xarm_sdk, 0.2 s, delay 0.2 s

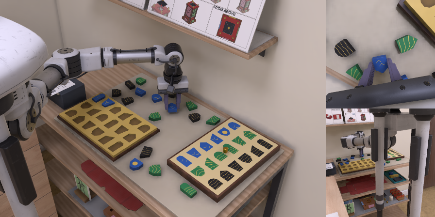R 824 -130 839, 0 0 -100, -63 78 0, 33. Base. Camera -192 -720 1722, 68 42 -61, 53 -85 1
arm.set_servo_cartesian([823.8, -129.5, 839.0, 180.0, 0.1, -141.0])
arm.set_gripper_position(254)
base.move(0.0, 0.0, 0.0)

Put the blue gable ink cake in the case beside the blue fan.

arm.set_servo_cartesian([791.4, -86.5, 856.9, 180.1, -0.3, -153.5])
arm.set_gripper_position(208)
base.move(-0.2, 0.0, 0.0)
